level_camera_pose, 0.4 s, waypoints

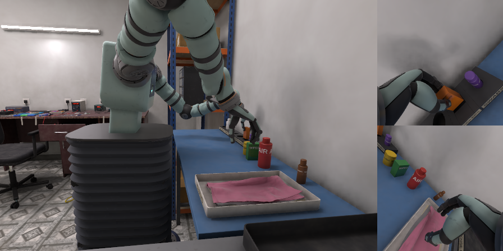R 171 157 588, 0 100 0, 100 0 8, 49, tips 12 9 104, 18 70 105, 4 70 105. L 326 221 1055, 0 100 0, -99 0 -12, 16, tips 13 -24 104, 18 -52 106, 3 -52 106. Base. Camera 308, 0 19 98, 100 -1 0
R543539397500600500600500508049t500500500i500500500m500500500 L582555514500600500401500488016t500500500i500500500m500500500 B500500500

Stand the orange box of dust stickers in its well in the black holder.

L581557514500600500401500488001t501490498i499505499m500503499
